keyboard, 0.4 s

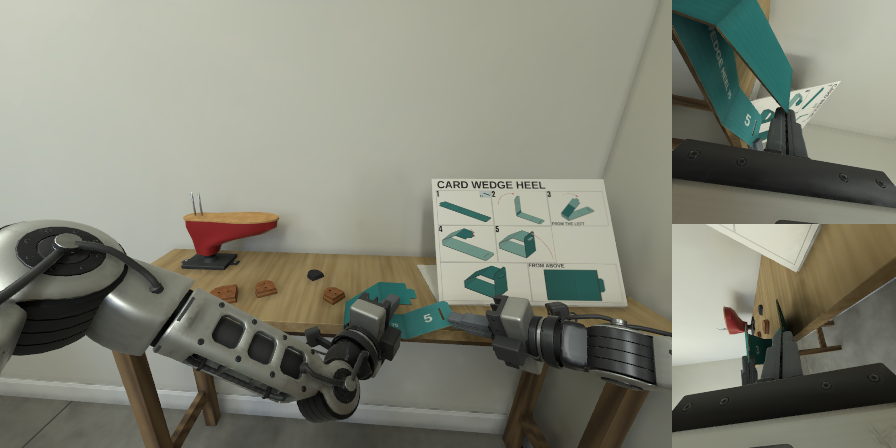R 225 329 405, -61 34 72, 45 89 -4, 1. L 103 294 411, 54 1 84, 1 -100 0, 1. Base. Camera 373, 0 33 95, 100 0 0

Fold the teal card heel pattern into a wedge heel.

R> a14 r21 w3 k1 l15 x1 L> x1
